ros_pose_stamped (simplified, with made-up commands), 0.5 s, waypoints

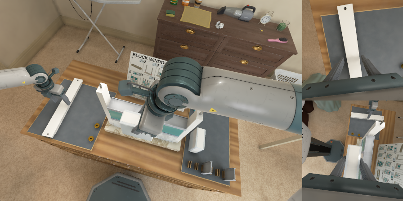R 415 -18 429, -1 26 -96, 100 3 0, 50. L 532 496 62, 0 1 -100, 8 -100 -1, 69. Base. Camera 257 -59 878, 49 5 -87, 27 -96 10
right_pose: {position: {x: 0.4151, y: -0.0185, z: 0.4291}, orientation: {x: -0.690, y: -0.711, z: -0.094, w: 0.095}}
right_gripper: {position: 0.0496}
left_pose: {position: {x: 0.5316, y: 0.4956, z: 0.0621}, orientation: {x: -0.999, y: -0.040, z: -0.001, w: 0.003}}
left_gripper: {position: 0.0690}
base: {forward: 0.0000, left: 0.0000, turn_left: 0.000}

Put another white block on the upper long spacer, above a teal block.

right_pose: {position: {x: 0.4947, y: 0.0673, z: 0.4158}, orientation: {x: -0.691, y: -0.710, z: -0.098, w: 0.097}}
right_gripper: {position: 0.0394}
left_pose: {position: {x: 0.5320, y: 0.4954, z: 0.0623}, orientation: {x: -0.999, y: -0.040, z: -0.001, w: 0.003}}
base: {forward: 0.0000, left: 0.0001, turn_left: 0.000}
